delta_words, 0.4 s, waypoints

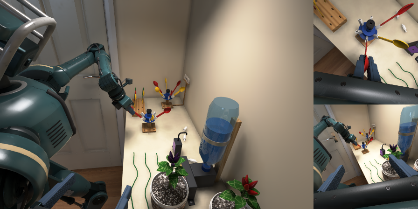R -104 301 179, 21 24 95, 98 -2 -21, 110. L -110 450 663, 37 88 31, 65 0 -76, 9. Base. Camera 619, 2 52 85, 100 -4 0

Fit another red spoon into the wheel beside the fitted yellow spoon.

L right 23 down 25 away 13 tipaway 2 ccw 2 tipleft 2 close 3 B500500500
